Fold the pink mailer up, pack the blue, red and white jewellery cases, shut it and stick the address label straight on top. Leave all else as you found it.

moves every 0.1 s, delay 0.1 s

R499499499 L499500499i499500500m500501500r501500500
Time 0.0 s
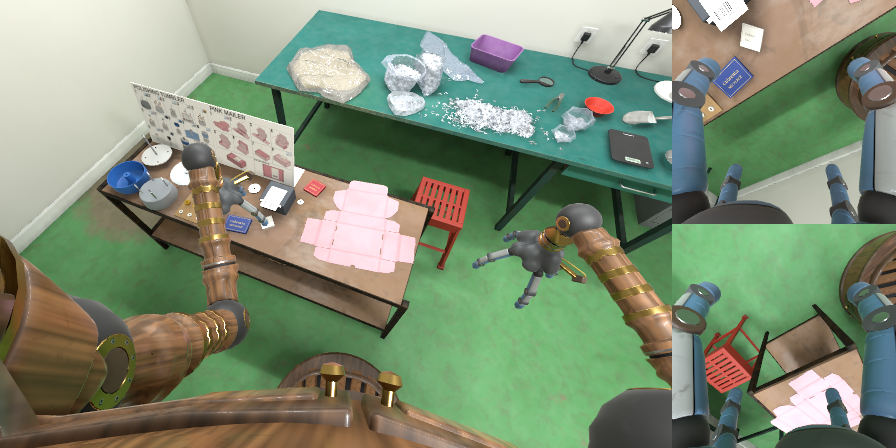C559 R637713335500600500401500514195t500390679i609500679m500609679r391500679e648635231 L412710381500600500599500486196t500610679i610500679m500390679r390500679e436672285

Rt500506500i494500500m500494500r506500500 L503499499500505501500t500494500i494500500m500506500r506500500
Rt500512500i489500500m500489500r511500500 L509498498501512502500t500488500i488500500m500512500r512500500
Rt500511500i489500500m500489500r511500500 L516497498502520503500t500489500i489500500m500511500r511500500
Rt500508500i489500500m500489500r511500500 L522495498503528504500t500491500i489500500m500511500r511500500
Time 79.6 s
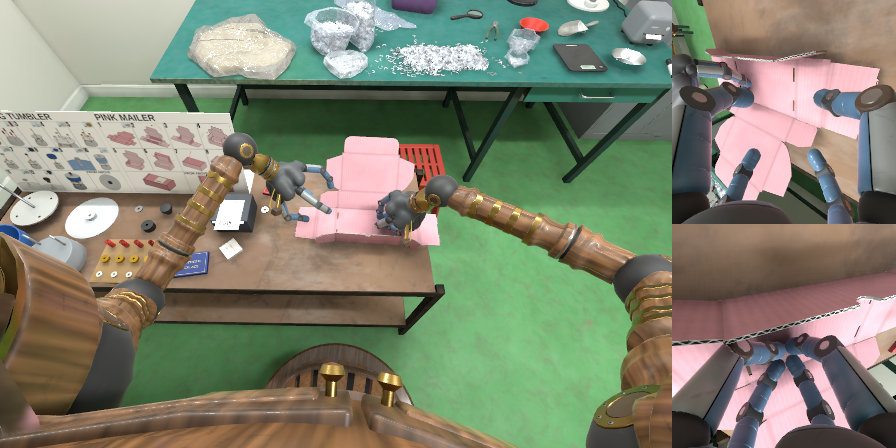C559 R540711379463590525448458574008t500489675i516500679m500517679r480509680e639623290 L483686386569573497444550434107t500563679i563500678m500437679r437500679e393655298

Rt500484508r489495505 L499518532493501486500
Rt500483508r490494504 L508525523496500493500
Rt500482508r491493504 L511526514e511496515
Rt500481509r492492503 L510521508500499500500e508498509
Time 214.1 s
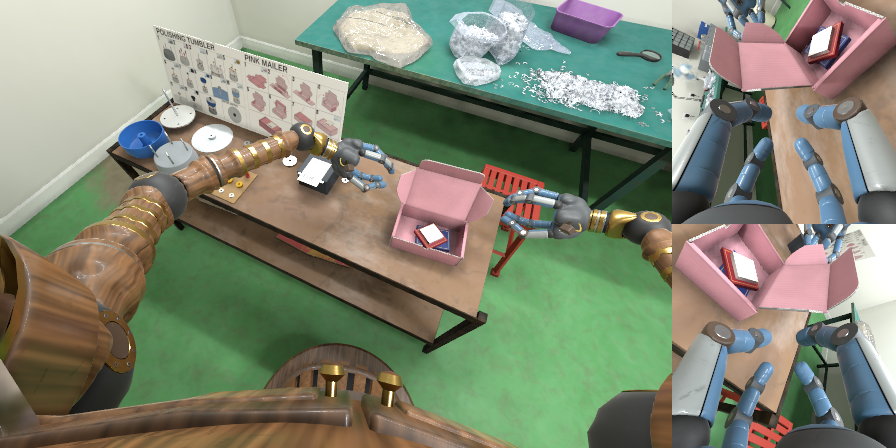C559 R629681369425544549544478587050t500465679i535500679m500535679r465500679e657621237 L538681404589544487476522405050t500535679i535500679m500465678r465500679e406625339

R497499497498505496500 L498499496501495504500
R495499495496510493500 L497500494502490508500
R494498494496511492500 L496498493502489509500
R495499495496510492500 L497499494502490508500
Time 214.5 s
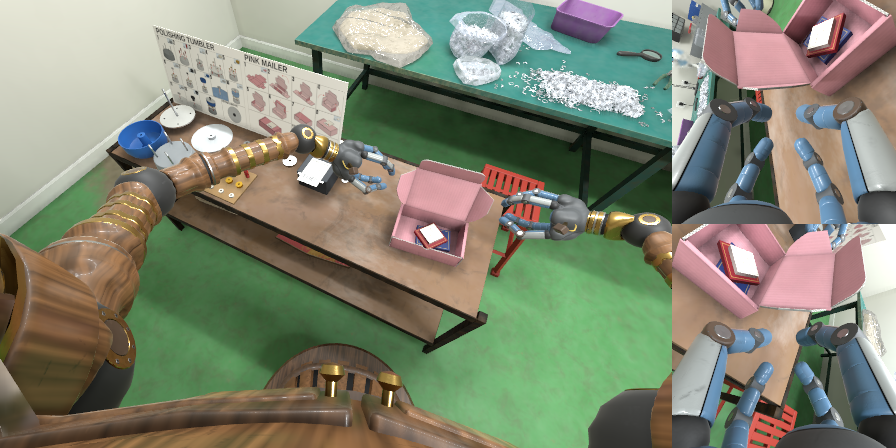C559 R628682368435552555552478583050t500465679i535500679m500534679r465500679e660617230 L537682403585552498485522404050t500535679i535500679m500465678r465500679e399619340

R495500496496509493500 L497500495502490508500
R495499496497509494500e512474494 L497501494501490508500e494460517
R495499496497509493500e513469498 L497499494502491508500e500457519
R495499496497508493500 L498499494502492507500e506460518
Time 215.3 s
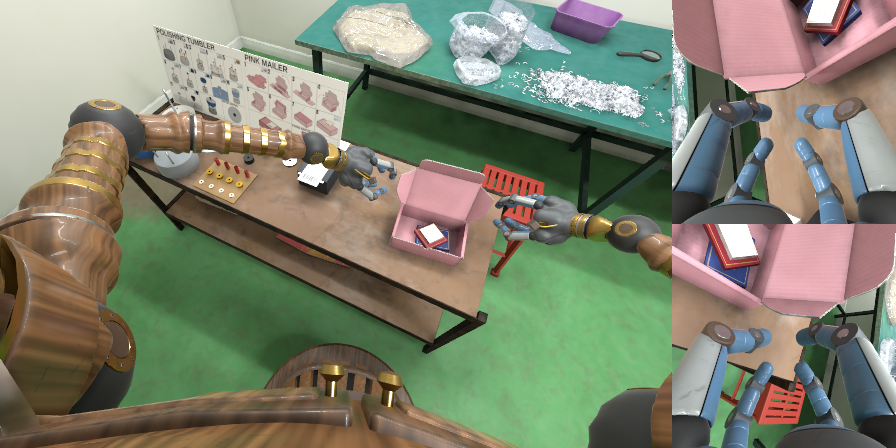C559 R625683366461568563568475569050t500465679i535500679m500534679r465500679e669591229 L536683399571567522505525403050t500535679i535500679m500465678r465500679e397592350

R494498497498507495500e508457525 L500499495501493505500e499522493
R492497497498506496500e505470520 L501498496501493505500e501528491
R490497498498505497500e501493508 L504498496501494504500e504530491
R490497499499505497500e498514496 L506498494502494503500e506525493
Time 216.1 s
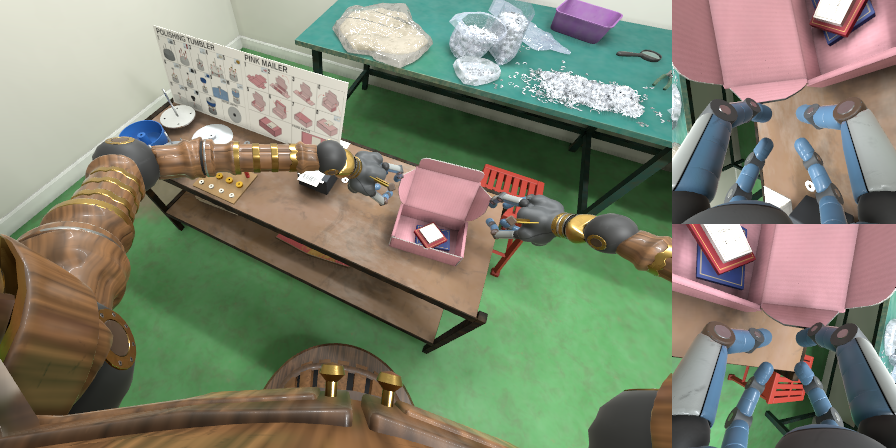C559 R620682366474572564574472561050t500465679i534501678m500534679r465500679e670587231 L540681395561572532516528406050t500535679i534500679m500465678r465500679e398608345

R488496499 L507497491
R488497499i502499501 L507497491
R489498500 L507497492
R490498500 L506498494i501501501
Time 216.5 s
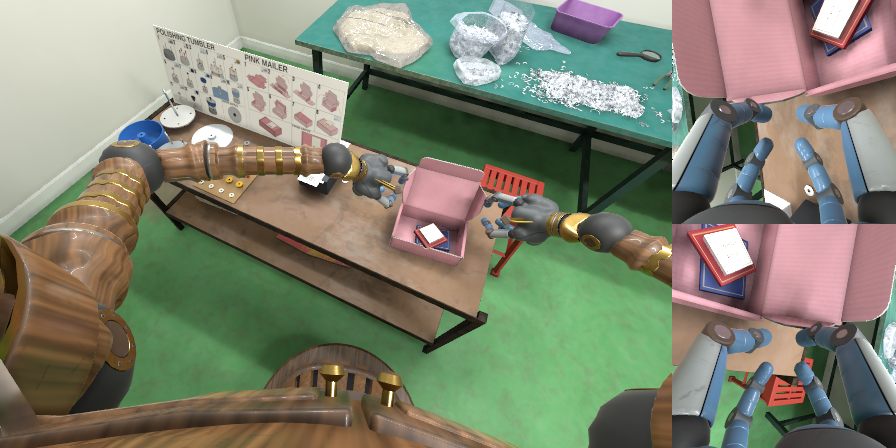C559 R615680366474572564574472561050t500465679i534501679m500534679r465500679e669591230 L544680392561572532516528405050t500535679i534499678m500465678r465500679e400610345

R492499500i502499501 L504499496
Li502501501
Ri503498501 L500499499
hold
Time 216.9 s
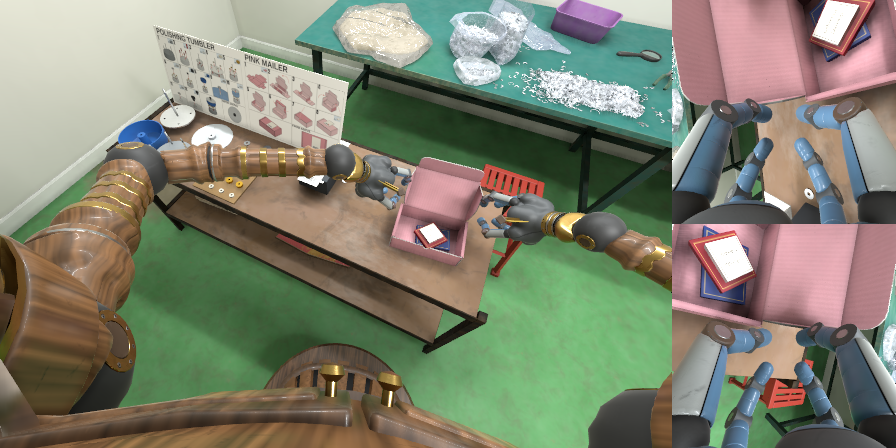C559 R614680366474572564574472561050t500465679i534500679m500534679r465500679e669592230 L544680391561572532516528405050t500535679i534499679m500465678r465500679e401611345

hold
Li503502500
Ri502499500 Li503502500
R498498500 Li503502501
hold
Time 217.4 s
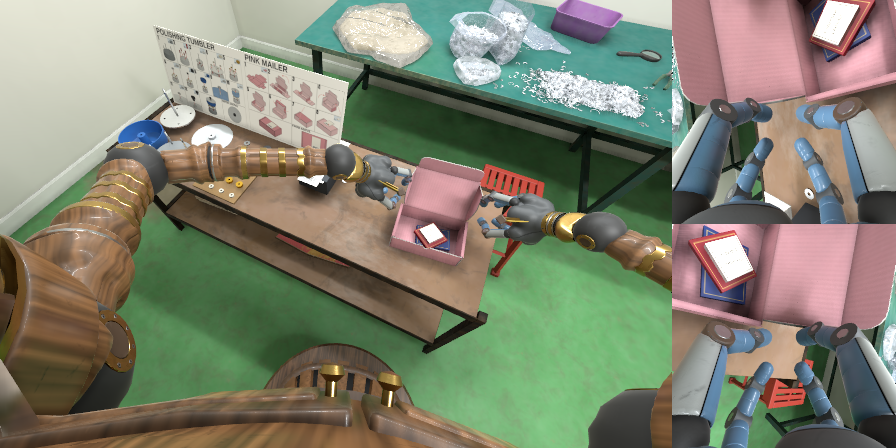C559 R614680366474572564574472561050t500465679i535500679m500534679r465500679e669592230 L544680391561572532516528405050t500535679i534500678m500465678r465500679e401611345

hold
hold
R498500499t500499500i503499501m500501500 Lt500501500i503500501m500499500r499500500
R498500500499497502500i504499501 L499500500498503499500
R498501501498493505500t500497500i506499501m500503500r498500500 L499501500496506498500t500503500i505500501m500497500r497500500e501479510
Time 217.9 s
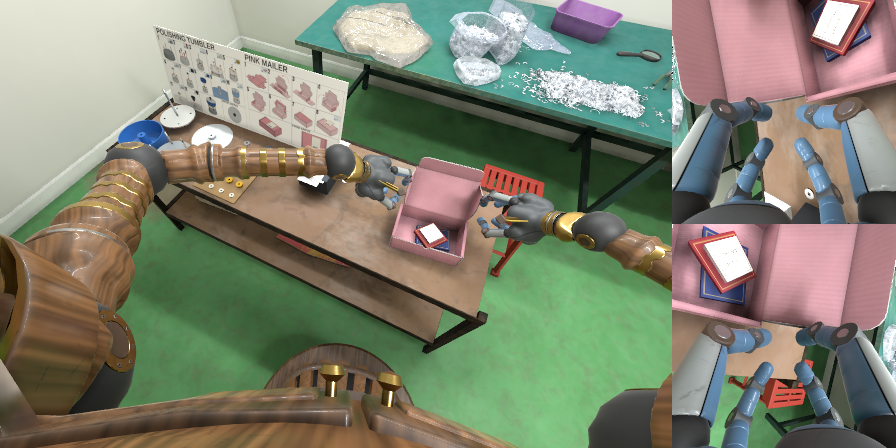C559 R613681366473572564573472562051t500465679i535500679m500535679r465500679e669590232 L545680391562572531516528405051t500536679i535500679m500465679r465500679e401610346

R499501501498492505500t500498500e507452536 L499501501495507497500t500502500i505500500
R501500502499493504500r498500500e503466529 L500501501496507497500i505501500
R502500502499494504500i504500501 L500500501497506497500
R501499502500494504500e499506505 L499500500497506497500
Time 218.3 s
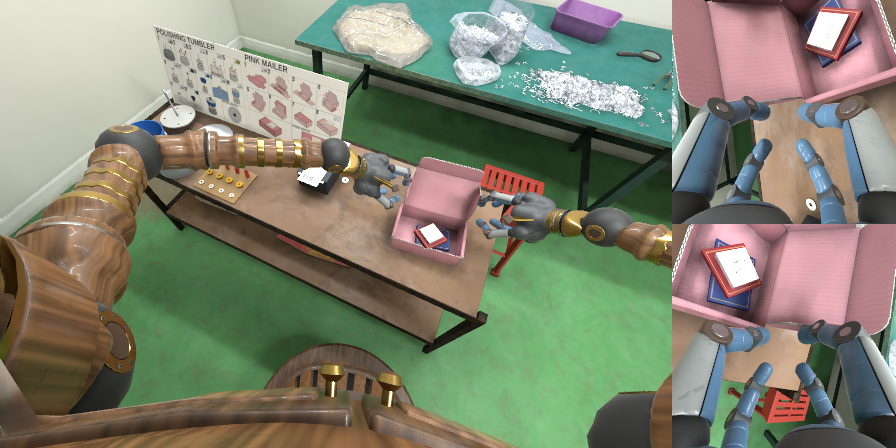C559 R614681367461571558568480571056t500462679i538499679m500537679r463500679e672575242 L545681391568571520507521402056t500538679i538500679m500462679r462500679e401601349

R499499502500493504500e497524495 L499499501496506497500e504486506
R499500502500493505500 L499500501496507496500i503500501e504495503
R499502502500492506500e493541491 L500501502497508495500e502510497
R499502503502491506500i502500500e492536498 L500502503498509494500
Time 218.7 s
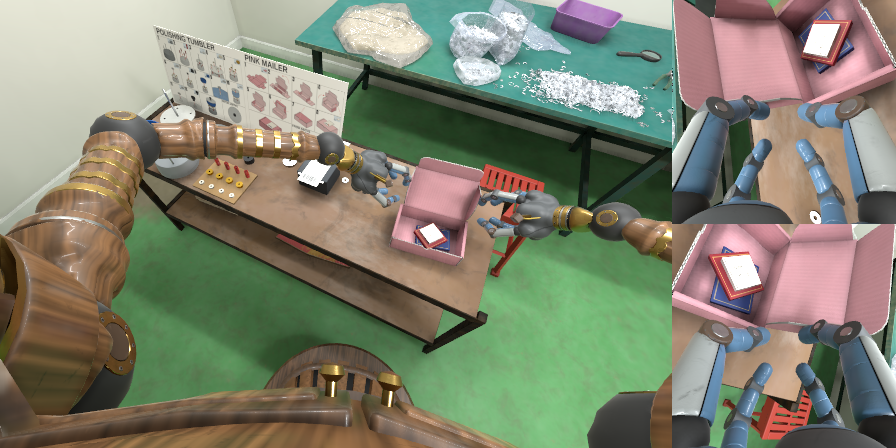C559 R613682367451568554562484577056t500462679i539500679m500537679r463500679e670589238 L545682392572568510499516401056t500538679i539500679m500462679r462500679e401599350

R499502504503490506500 L501503503498510494500i502500501e503540485
R499503504502489507500t500497500i505499500m500503500r497500500 L501503503498511493500t500503500i505500501m500497500r497500500
R500504505503487508500 L503504503497514491500
R500505506504485509500t500498500i505499501 L504505505497516490500
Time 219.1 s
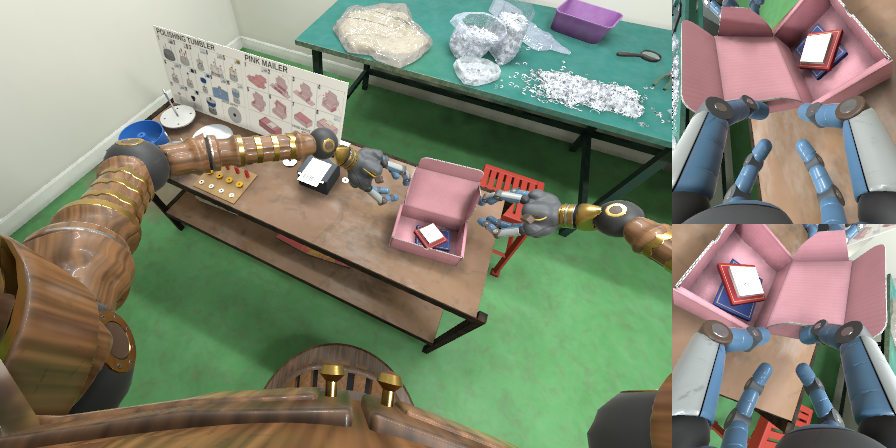C559 R613683369436561547550487585058t500461679i540500678m500539679r461500679e665605239 L546683393579561496485513402059t500539679i540500679m500461679r461500679e404617343

R498506507504483511500t500498500i506500501m500502500r498500500e483533535 L505506505496517489500t500502500i505501501m500498500r498500500
R497506508504481511500m500502500 L506506504496518488500i505501501
R495505508504482510500i504500501 L507506503496517489500
R494504507503485509500 L508504502497515491500
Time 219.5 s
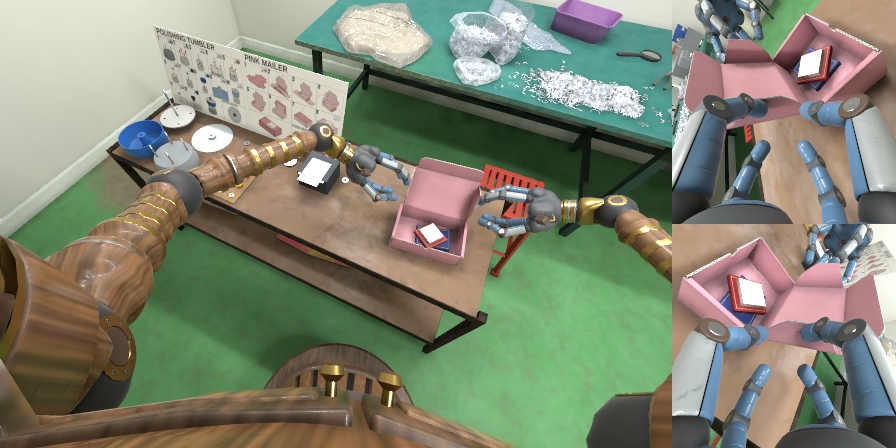C559 R612685372417546531528487595063t500458679i543500678m500541679r459500679e657617254 L548685395584546471462512408063t500542679i543501679m500459679r459500679e421627342

R494503506502487508500 L508503500498514492500i502499500
R494503505502489507500 L507502499498512493500
R495502504502491505500 L505501499498508495500
Ri502501502 L503500499499504498500i502499501
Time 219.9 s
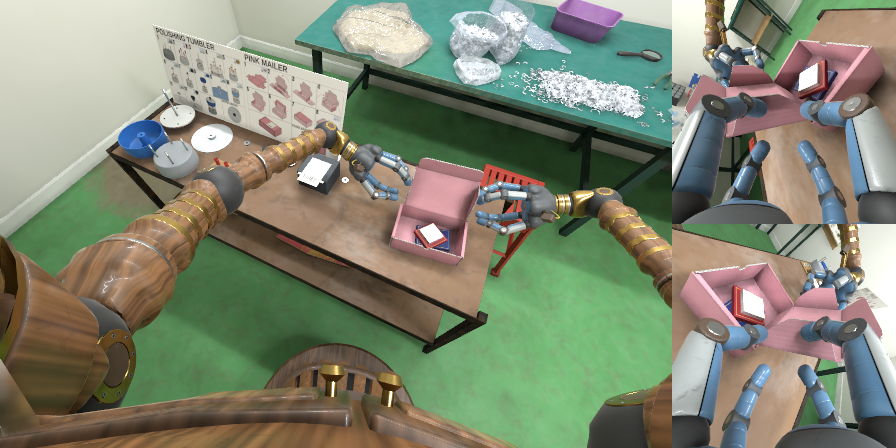C559 R610686374407533517512486598064t500458679i543499679m500542679r459500679e650621270 L551686395582533453447514417064t500542679i543501679m500459679r459500679e441626345

Ri501501502
R497499499
Li501498501
Ri501500500
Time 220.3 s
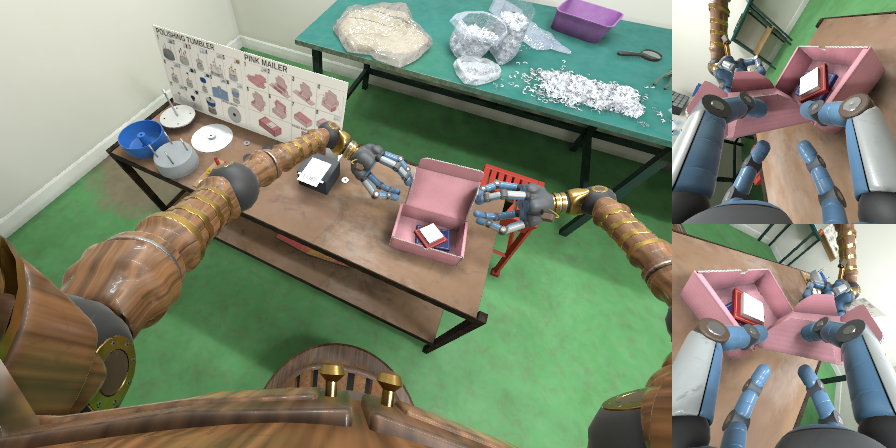C559 R610686374406532515510485598064t500458679i543500680m500542679r459500679e649621271 L551686395581532451445514418064t500542679i543501679m500459679r459500679e444625345

hold
Ri500500499
hold
hold
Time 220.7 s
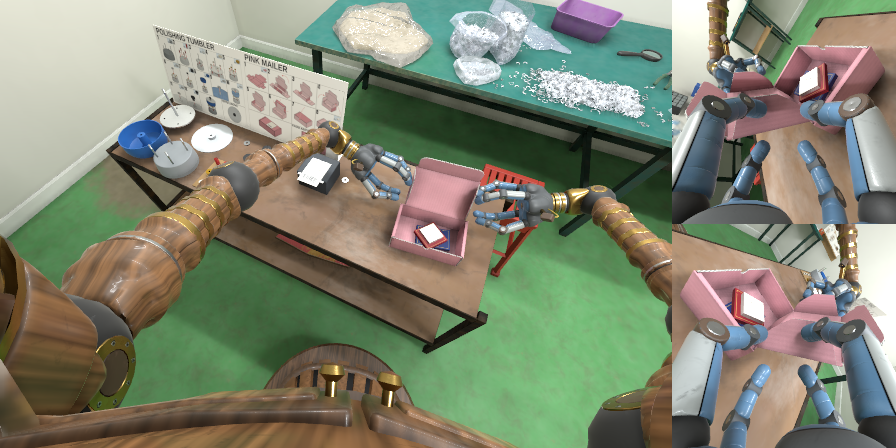C559 R610686374406532514510485598064t500458679i542500679m500542679r459500679e649621271 L551686395581532451445514418064t500542679i543499679m500459679r459500679e444625345

Li501500501
Ri500500501
L500499498
R496499501500499500500 L502499497500501500500i500500501
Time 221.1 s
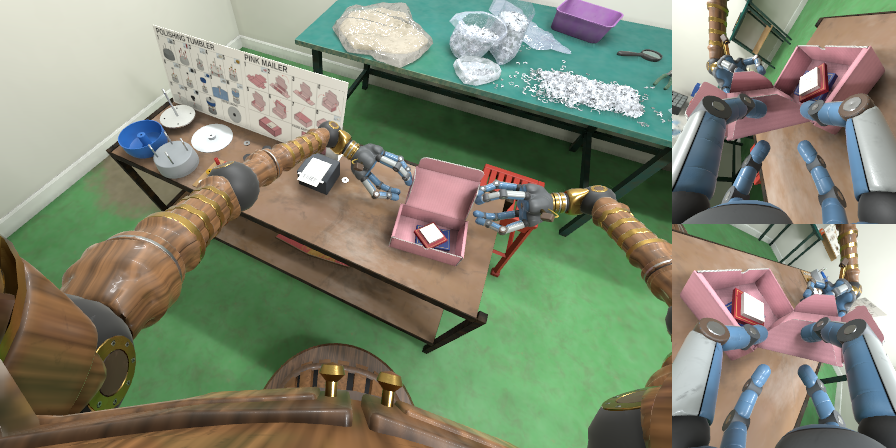C559 R610686374407532514510485598064t500458679i542500679m500542679r459500679e649621271 L551686395581532451445514418064t500542679i543499679m500459679r459500679e444625345

R493499502499498501500i499500500 L505499496
R490499503499498501500 L507499495499501499500i500501500
R488499503500498501500 L509499494499501499500
R489499503e491506511 L509499494499501500500
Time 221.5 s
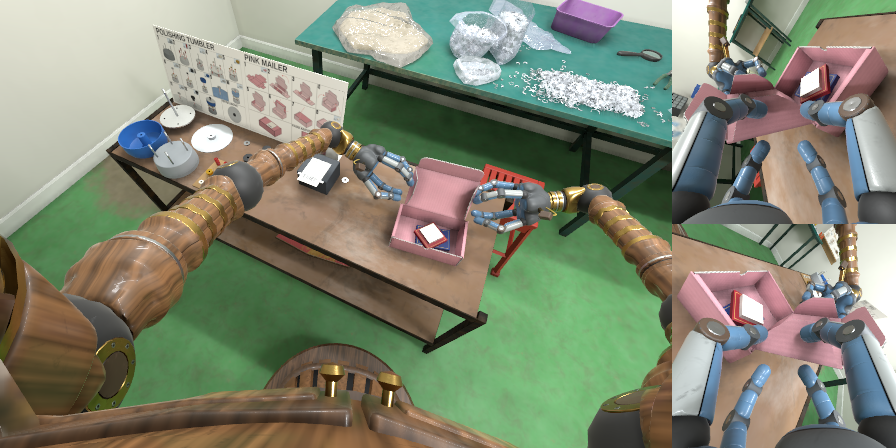C559 R607686375406531512508486599064t500458679i541500679m500542679r459500679e647622275 L554686394581531450444514418064t500542679i541500679m500459679r459500679e448625345

R490499503500499500500t500504500i497500500m500497500r505500500e492506508 L508499495t500496500i496500500m500503500r503500500
R491499503t500505500i496500500m500495500r506500500e494504507 L507499497t500495500i495499500m500504500r505500500
R492498503t500505500i496500500r506500500 L506498498t500495500i495499500m500504500
R494497503t500505500i496501500m500495500r506500499 L505497498t500495500i495499500m500499500r505500500
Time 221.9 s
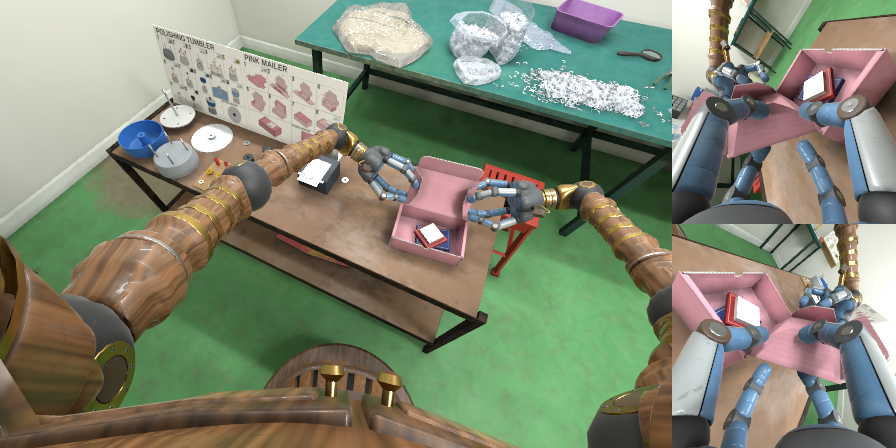C559 R604686377405530510506486599056t500463679i537499678m500538679r464500679e646623276 L558686393580531449443513419056t500537679i537501679m500461679r462500679e452624345

R494498503t500505500i496501501m500501500r506500500 L505497498t500495500i495499500r505500500
R494498503t500505500i497501501r505500500 L505498499t500495500i495499500m500498500r505500500
R495498503t500505500i496501501r505500500 L505498500t500495500i495499500r505500500
R496498503t500505500i495501500r500500499 L504498500t500495500i495499500r505500500
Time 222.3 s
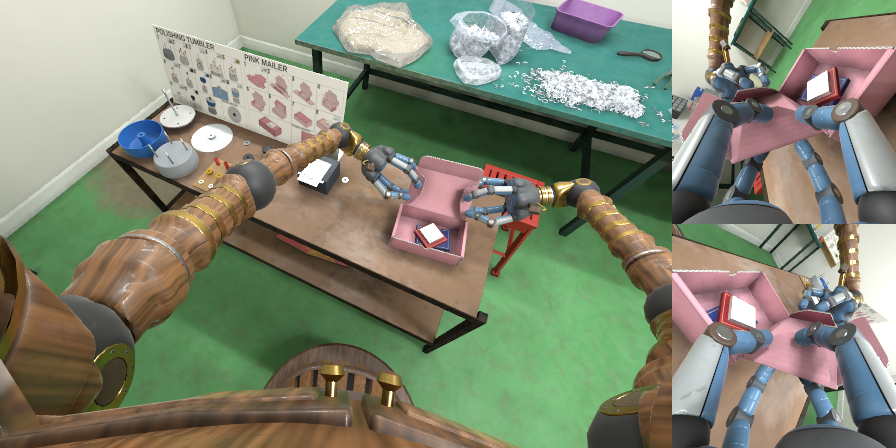C559 R602685378405531510506486599051t500468679i532499679m499539679r468501680e645623277 L560685393580531449443513419052t500532679i532501679m500460679r467500679e455623345

R496498503t500505500i495501500 L504498499t500495500i495499500r502500500
R496498503t500505500i495501500 L503498499t500495500i495499500r499500500
R496498504t500505500i495501500 L503498499t500495500i495499500
R497499504t500505500i495501500 L503498500t500495500i495499500
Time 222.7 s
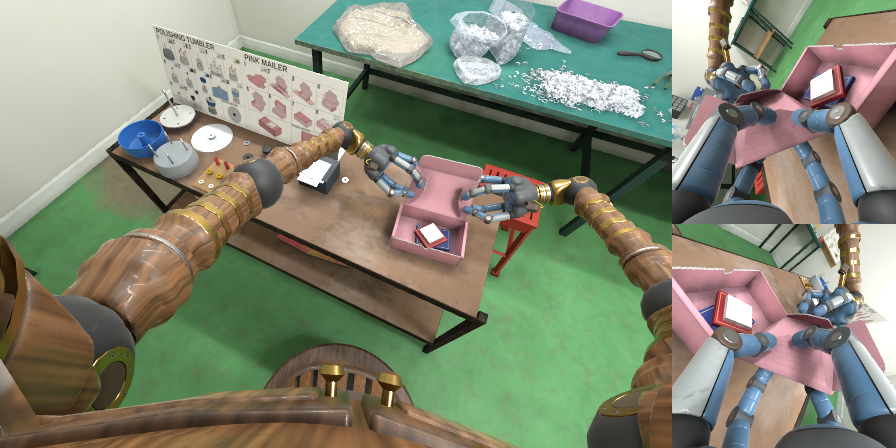C559 R601685380405531510506486599044t500476679i526499679m499539679r468501679e644623279 L562685394580531449443513419045t500524679i525501679m500460679r468500679e459622346

R497499503t500505500i500501500m501500500 L503498500t500495500i495499500
R498498502t500505500 L502498500t500495500i501499500
R498498502t500505500 L502498499t500495500
R498497502t500505500 L501497499t500495500
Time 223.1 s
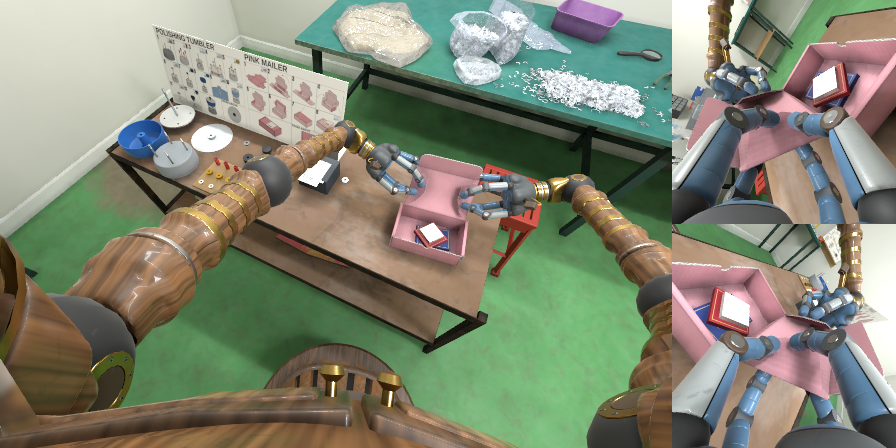C559 R600685382405531510506486599039t500481679i525499679m499540679r468501678e643623280 L564685395580531449443513419040t500519679i523501679m499460679r468500679e464620345

R498498502t500504498i493501497m501493498r506499498 L500497498t500495500
R498498501t500508494i485500493m501484494r514499494 L500497498t500497498i493500497m501506498r507500497
R497498500t500513491i478500489m501476490r522500490 L500497498t500493495i485500493m501515495r516501493
R498497500t500508495i489500494m500486494r515500493 Lt500489492i480500490m500520492r521501490
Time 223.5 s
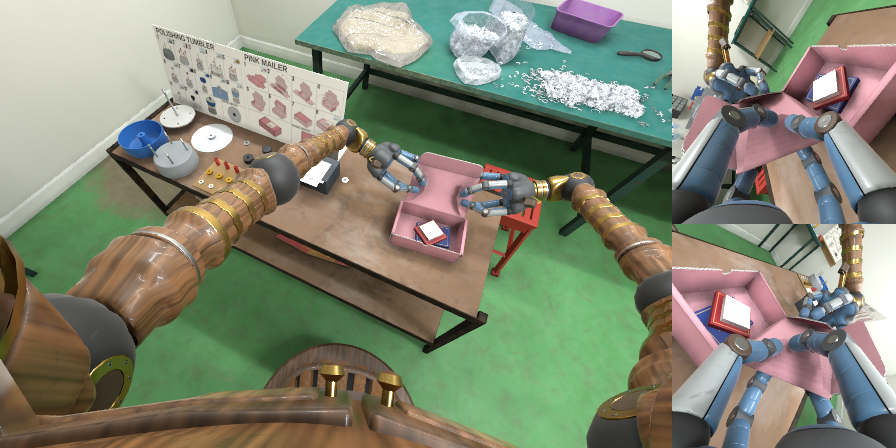C559 R600685383405531510506486599025t500487676i517500675m499531676r474500676e643623281 L565685396580531449443513419033t500514678i522500678m500462678r470499678e468618345

Rt500504499i496500498m500498500r507499497 L498496497t500491494i487499493m500514494r516502492
Rt500503499i497499499r504498499 Lt500497498i495500497m500503498r506502497
R499498499t500504498i496499498 Lt500498499m500499501
Ri494499498m501496499r505497498 Li497501498m500498501r502503499
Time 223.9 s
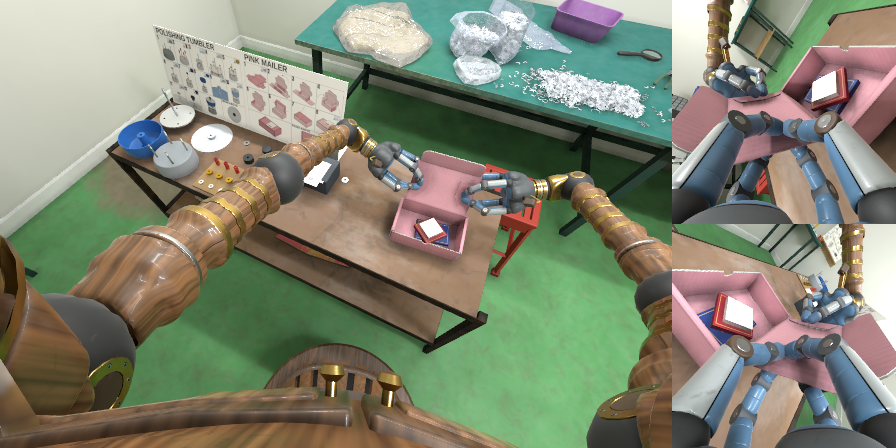C559 R600684383405531510506486599015t500490675i512501673m499525674r480502674e643623281 L565685396580531449443513419013t500509674i512499673m500476672r480499674e468618345

Rt500505498m501495498r506497498 Lt500497499i495501498m500500501r504503499
Ri494499497r506498497 L498497496
Rt500506497i493499496m500496498r507498497 Lt500496498e509496499
Rt500507496i492499496m500495498r508498496 Lt500495498m500502500r506502498
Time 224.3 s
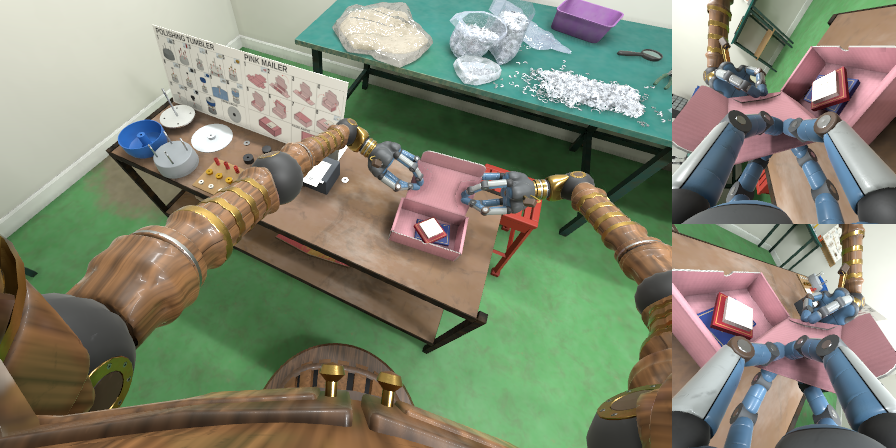C559 R600684383405531510506486599012t500490676i512501674m500522673r480501675e643623281 L565685396580531449443513419014t500509675i512499674m500476673r479499675e469618345

Rr508497496 Li494501497
Rt500508496i491499496m501495498
Ri491499495r508497496 Lt500495497i493501497m500502499r506502497
Rt500508495m501494497r509497496
R498498498t500509495i490499494r509496496 Lm500503499
Lr506503498
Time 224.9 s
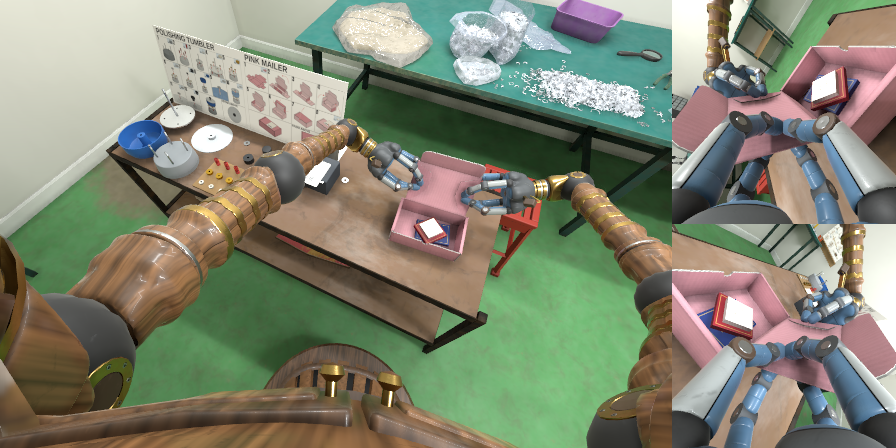C559 R600684383405531510506486599011t500491676i511501674m499521673r481502675e643623281 L565685396580531449443513419012t500509676i512499674m500477673r479499675e469617345

Rt500509494m501493496 Lt500494497
Rt500510493i488499493m501492496r510496495 Li493501496
Lt500493496i491501495m501505497r509503496
Rr510495495 Lt500491494i488501492m501508495r511503494
R497500498504501498500 L498498495504501499500t500490494i487501492r512503494
R496502496509502495500 L497501493510503497500r511504494
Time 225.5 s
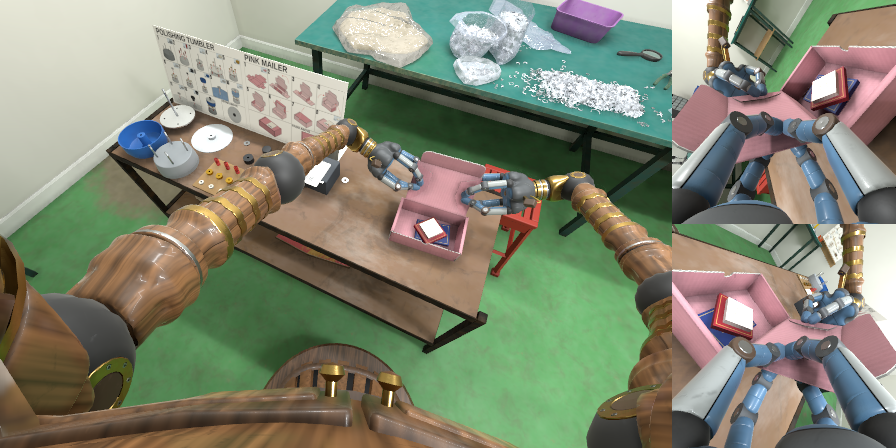C559 R600685383406531511506486599010t500491675i511501674m498521673r481501675e644623279 L565685396580531449443514419010t500508675i511499674m499479672r480499676e467618346

R495501494513502493500t500511493m502493496r509495496e509504478 L496501492514504496500
R495498493514501493500e509503478 L496499491516503496500r510504495
R495497492515499493500e507504478 L496497490517502495500
R494498490517498491500e506506476 L495498489519502495500
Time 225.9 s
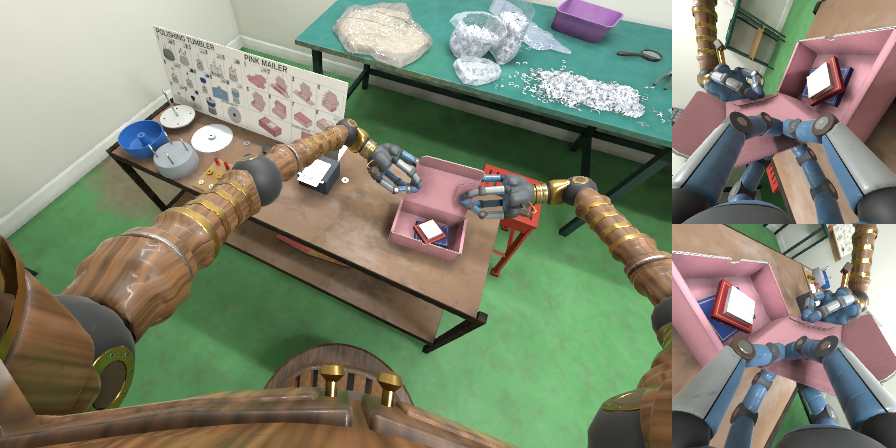C559 R599685381409537519506466594010t500491676i511501674m498521673r481501675e648625268 L563686394580538452440534427010t500508676i511498674m498479672r480500676e448623346

R494498488519498489500e506506471 L495497488521503495500
R494499487521497488500t499511493m504492496r508494496e505506470 L496497487523503495500i490502494m504505498r508503496
R494500487521497487500 L496499487524503495500t500493496i493502496m505501500r504503498
R494501488520497486500 L496500487524504496500t500492495i491502495m505503499r506503497e472508492
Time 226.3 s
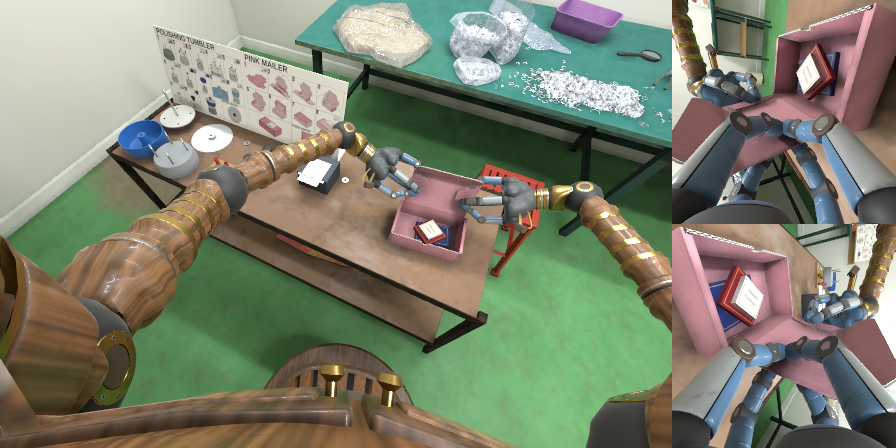C559 R597684376416546529492437577010t500492675i511502674m497521673r481501676e651627254 L562685389581546465442563449010t500508676i511498674m497479672r480500676e431628343

R494503488519496486500 L496501487524504497500t500490494i489502494m505505498r508503496e475505493
R494504488519496485500t499511492m505492496r507494496 L496503488524504498500t499489493i488502493m506506497r509503496e476504492
R494505489519497484500 L496504488524503499500t499489493e478505492
R494506490518497484500t499511492i489498493m506493496 L496505489524503499500t499489493m507506497e479504492
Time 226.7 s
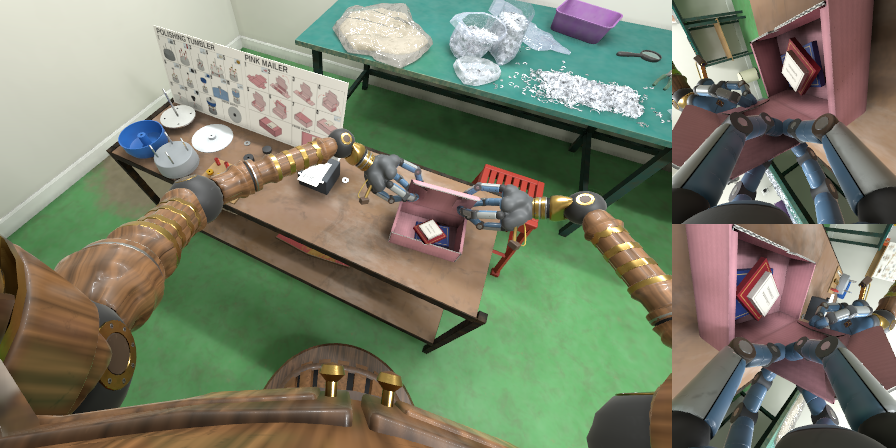C559 R595685372424553538475423558009t500492675i510502674m497520672r481501675e652630241 L560686385581553477442577474010t500508676i511498674m497479672r481500676e419631339

R494507490518497484500t499512492 L497505489524503499500e481502493
R494508490518498483500t499512492m507494497 L497506490524503500500
R494508491518499483500t499512492r507495497 L497507490524502500500
R495506492515499486500t498512492 L498505491520501500500t499488492m509505498r507504496
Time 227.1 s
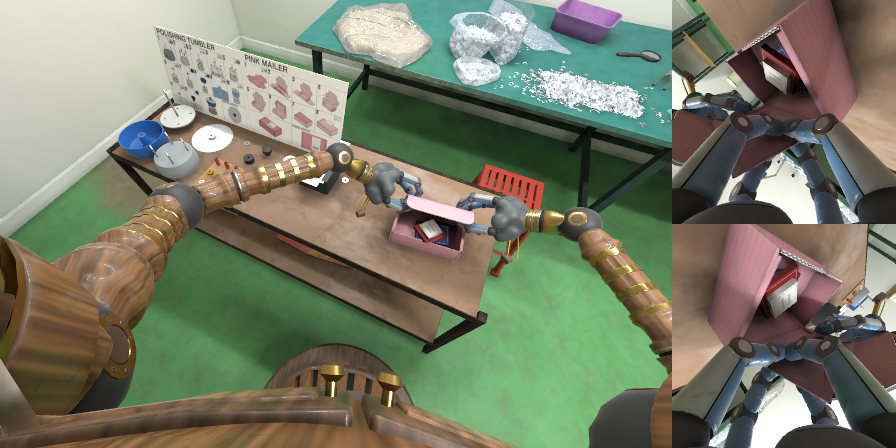C559 R594688368436558551454418535009t500491675i510501673m496520672r481501675e649633228 L559689382582557494443582506010t500509676i511499674m496479671r481500676e410632335

R496505494510499490500t498513492m509494498 L498504493514500501500
R497503497505499494500t498513491 L499502497508500501500t499487491m510505498
Rt498513491m510494497 L500501499t499487491m511505498
R498501500500500499500t498513491m511494497 Lt499486491
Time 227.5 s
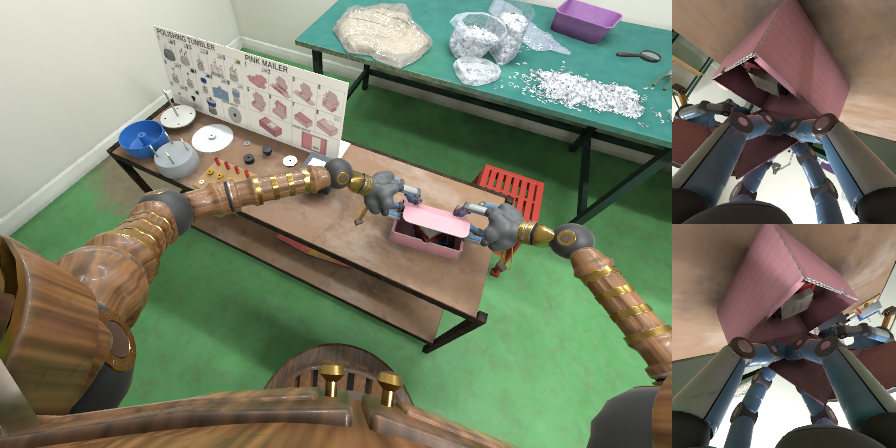C559 R593690367442557558444420523009t500491676i510501673m495520672r481500676e648634223 L558690380582557504443580521010t500509676i511499674m496480671r481501676e407633334

Rt498514490 Lt499486491m512504499r507502497
Rt498513490m512494497 Lt498486491m513504499
Rt498513491 Lt499488492i490501494m510504499r506502497
Rt498513491m513494497 L500500499t499495497i496500498m504502500r502501499
Rt498514491 L499499498t500501500i501500500m500499500r499500500
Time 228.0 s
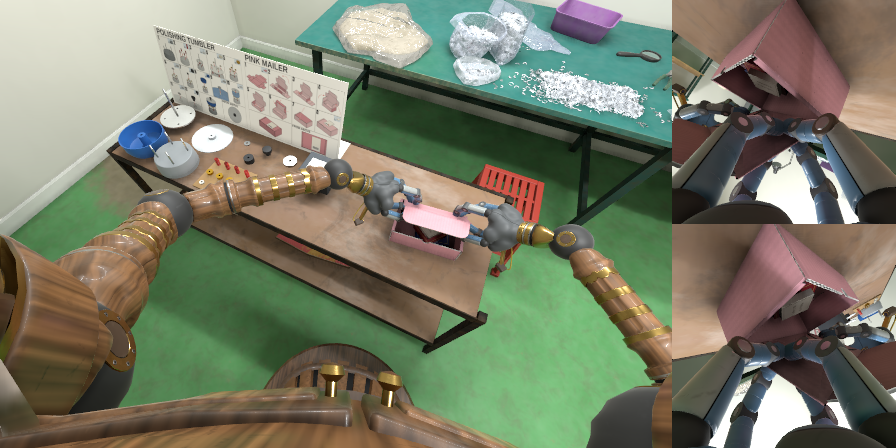C559 R593690367443557559444420523010t500491675i510501673m495520672r481500676e648635223 L558690380582557504443580521010t500509676i511499674m496480671r481501676e407633333

Rt498514491 L498498498500499501500t500501500e500496504
Rt498513491m514494497e504496505 L498498498499499501500t500501499i501500499m501497500r498500499
Rt498513491 L497498497499499501500t500501499i502500499m501497500r498500499
Rt498513491m515494497 L496497497499499501500t500504499i505500500m501494501r495500500
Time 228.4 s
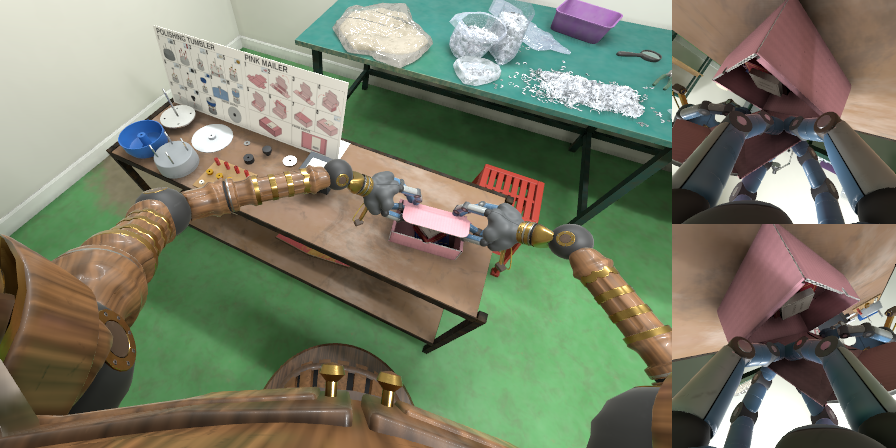C559 R593690367442557558444420523010t500491675i510501673m496520672r481500676e648634223 L558690379581558505442579520015t500513677i513499674m495478671r479501676e406632334

Rt498513491 L495496497498500500500t500516501i514500503m503483505r489500502
Rt498513491 L494495496498501499500t500519501i517500504m504480506r490499502
Rt498513491 L492495496499502498500t500514502i517500504m503486506r494499502
Rt498513491 L490495496499502497500t500504501i512500503m502495503r500499501
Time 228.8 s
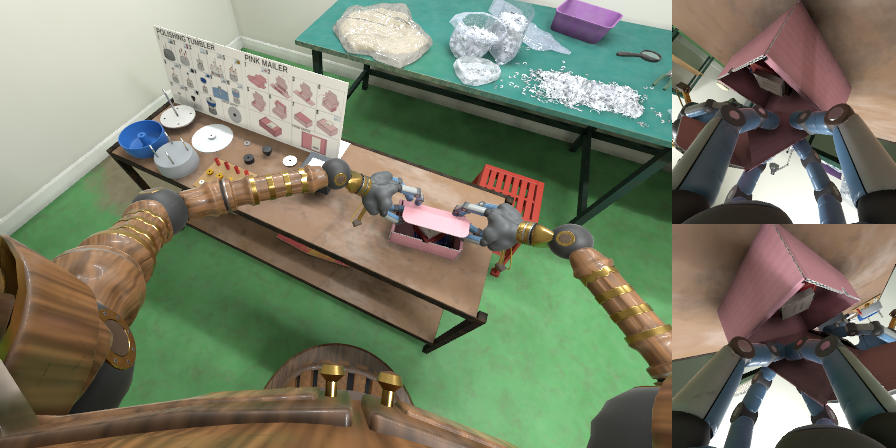C559 R593690367442557558444420523010t500491675i510501673m496520672r481500676e648634223 L555688377582557503443580518053t500531678i530500678m499459677r468500678e403632333

Rt498513491 L486495498498502497500t500498501i508500502m501501502r502500501
Rt498513491 L482494499497502496500t500500501i504500501m501500501r500500501
Rt498513491 L477494500497501495500t500501500i497500499m500505500r499500500
Rt497513491 L474494500497500494500i495500499m500505500e483510482
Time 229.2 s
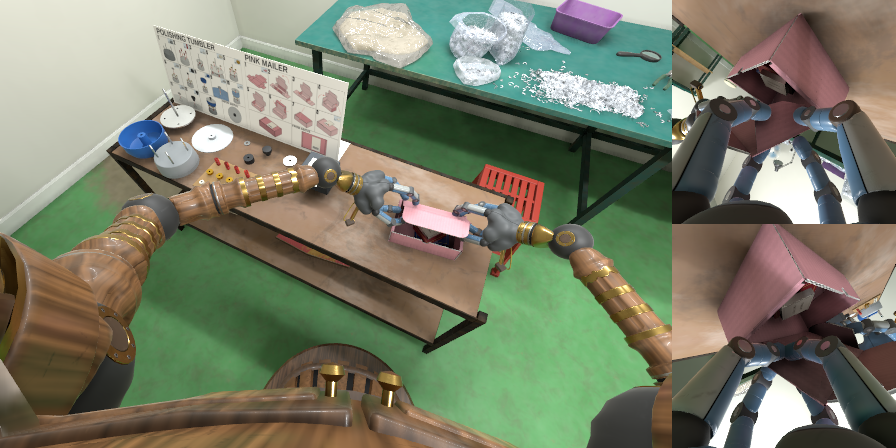C559 R593690367442557558444420523010t500491675i510501674m496520672r481500676e648634223 L550686377585553499448583517052t500531679i537500680m500459679r469500679e397634328

Rt497513491 L471493502497500493500m500505500e482511479
Rt497513491 L469492502496499493500t500503500i501500500m500503500r497500500
Rt497513491 L472490501493498497500t500509500i507500500m500496500r491500500
Rt497513491 L479487500489496503500t500514500i513500500m500490500r486500500
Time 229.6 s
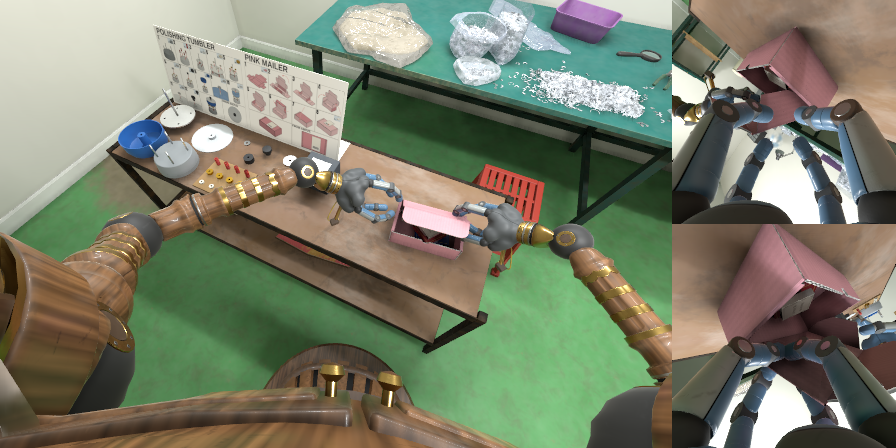C559 R593690367442557558444420523010t500491675i510501674m496520672r481500676e649634223 L536682378589545498455589509052t500535679i535500679m500464679r465500679e389638319

Rt497513491 L487485500485494510500t500512500i513500500m500489500r487500500e488465524
Rt497513491 L494484498482493515500m500492500e495452538
Rt497513491 L498482498480493517500e504447543
Rt497513492m515495498r506496497 L498480498478492519500t500501500e512446544
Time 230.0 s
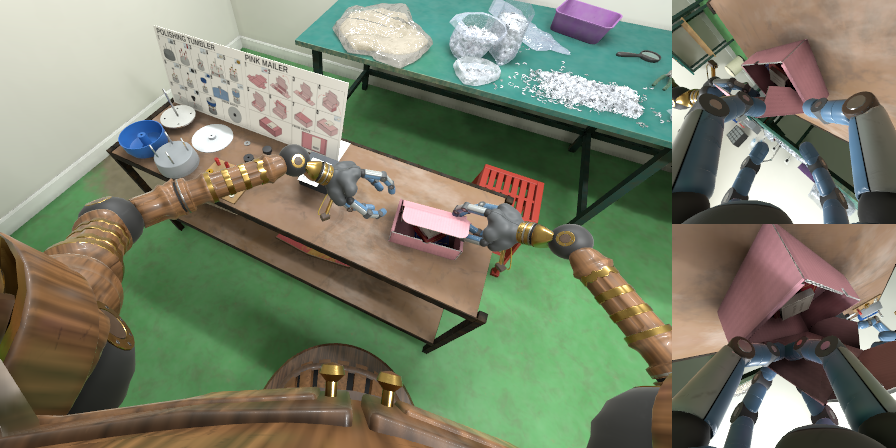C559 R593690367442557558444420523010t500491675i510501674m496520672r481500676e649634224 L532677377581558494441580485074t500547679i547500679m500453679r453500679e386620332

Rt497513492 L501479497479492521500e520445543
Rt497513491 L507479493482493522500e530445542
Rt497513491 L516480489489494524500e543451540
Rt497513491 L528482484497496526500e559465536
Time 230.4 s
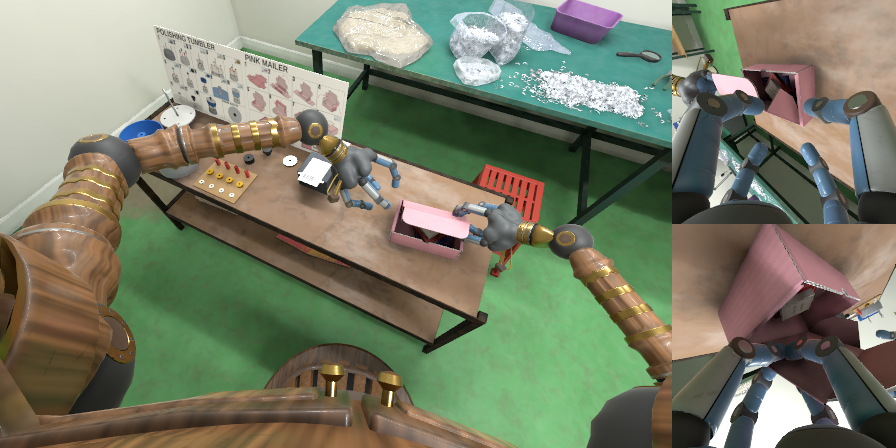C559 R593690367442557558444420523010t500491676i511501674m496521672r481500676e649634223 L534668374557581483422545457076t500548679i548500679m500452679r452500679e398596349

Rt497513491 L537484481504498526500e572480530
Rt497513491 L540490482508499524500e578493522
Rt497513491 L540496486509500522500e581501514
Rt497513491 L540505490508500520500
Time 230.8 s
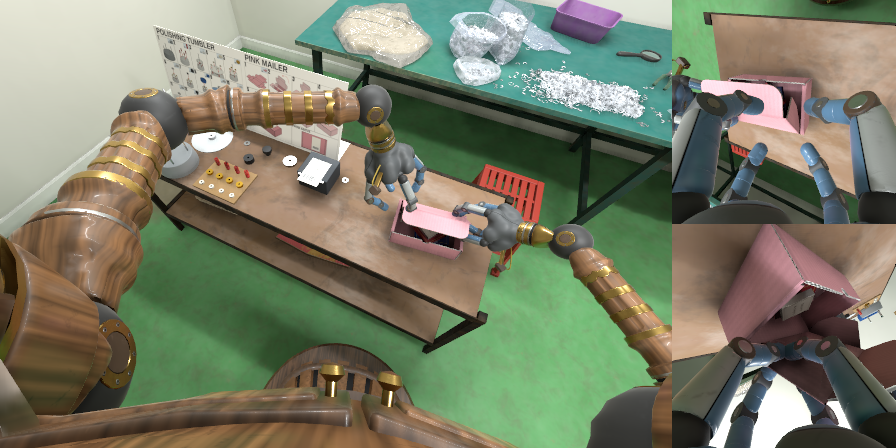C559 R592690367442557558444420523010t500491675i511501674m496521672r481501676e648634223 L548664368528595490412521457076t500548679i548500679m500452679r452500679e429591359

Rt497513491 L539511493508500518500
Rt497513491 L532513494507500514500
Rt497513491 L523515493505500510500
Rt497513491 L511515491504500505500
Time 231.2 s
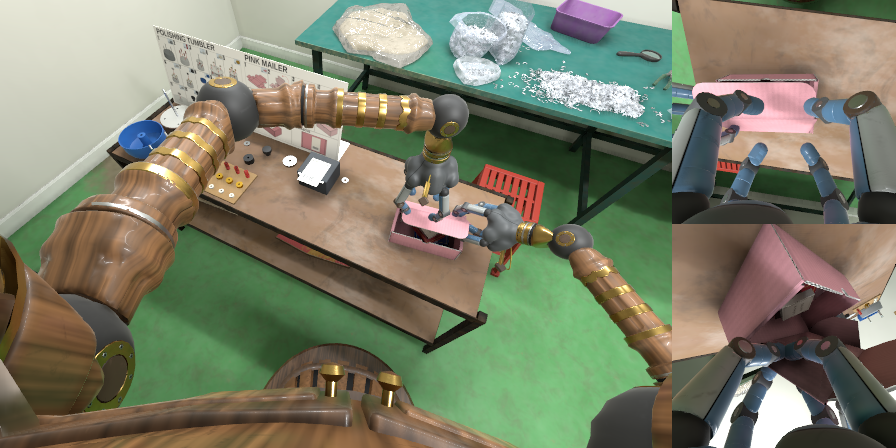C559 R592690367442557558444420523010t500491675i511502674m496521672r481501676e648634223 L562669365504600499410503458076t500548679i548500679m500452679r452500679e457588360

Rt497513491 L502513488502500502500
Rt497513491 L497510489
Rt497513491 L496508492
Rt497513491
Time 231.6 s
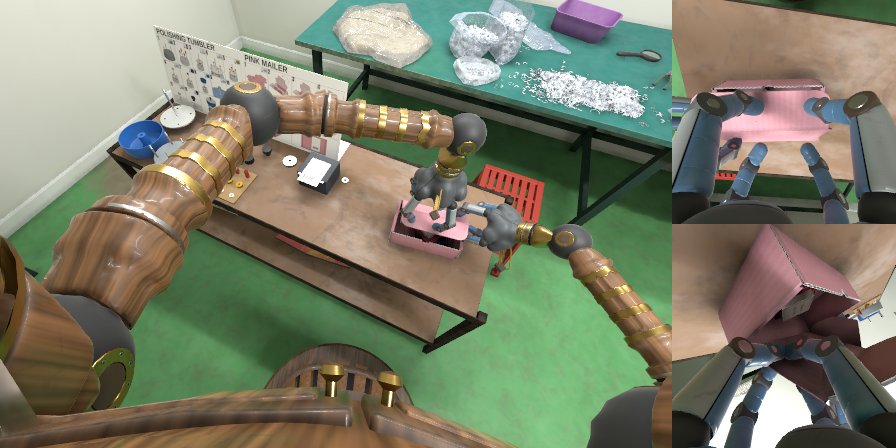C559 R592690367443557558444420523010t500491676i511501674m497520672r481501676e648634223 L564674361501600501409501458076t500548679i548500679m500452679r452500679e459590359

Rt497513491 L499501498
Rt497513491r507494496
Rt497513491
Rt497513491
Rt497513491
Rt497513491
Rt497513491 L498500499
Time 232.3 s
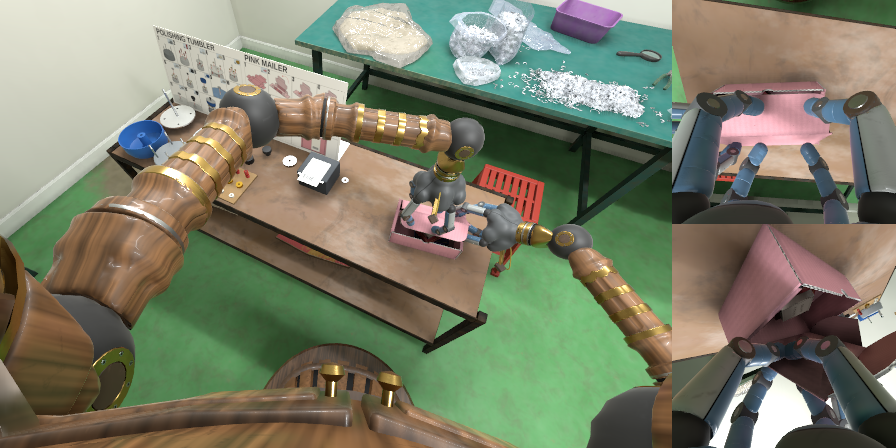C559 R592690367443557558444420523010t500491676i511501674m497520672r481501676e648634223 L563675361501600501409501458076t500548679i548500679m500452679r452500679e459590359

Rt497513491
Rt497513491
Rt497513491
Rt497513491 Li501500501
R500499499500499499500t499507496i494500497m504498499r503497498
R500498499500498498500t500501500i499500500m500499500r501500500
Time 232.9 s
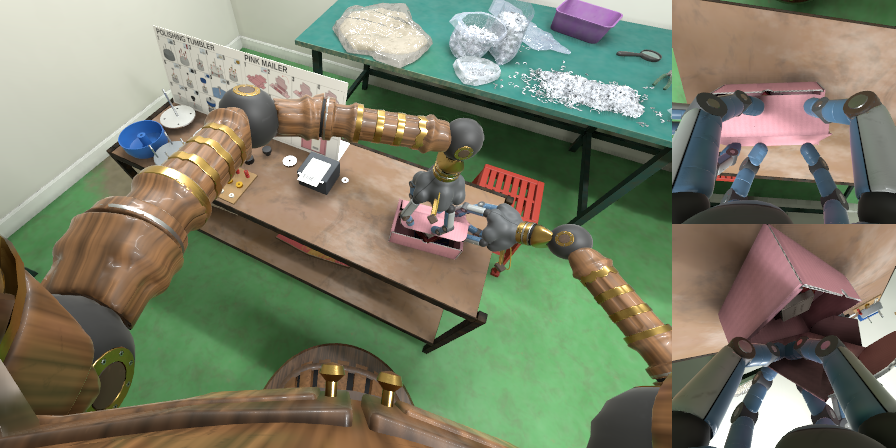C559 R592690367442557558444421523010t500491676i511501674m497520672r481501676e648634223 L563675361501600501409501458076t500548679i548500679m500452679r452500679e459590359

R499498498501497497500t500499500i501500500m500501500r499500500
R499497498501496497500t500499499i502500499m501502500r498500500
R499497498501495497500t500498499i502500499m501503500r498500499
R500496497502495498500t500498499i502500499m501504500r497500499
